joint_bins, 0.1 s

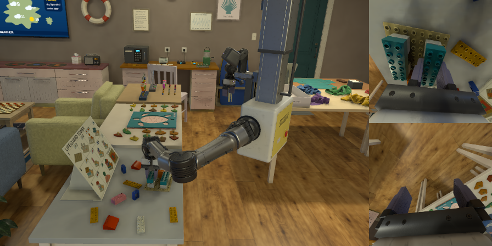R joints 107 74 -82 110 -77 111 -141, 420 -420 292, 0 0 -100, 0 100 0, 94. L joints 57 82 -66 115 82 -84 -29, 404 449 51, 0 0 -100, 88 47 0, 30. Torso joints 280. Base. Camera -439 1446 832, 51 -78 -36, -83 -56 2

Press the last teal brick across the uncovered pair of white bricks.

128 128 128 128 128 128 128 255 127 127 128 128 127 129 129 0 128 128 128 128
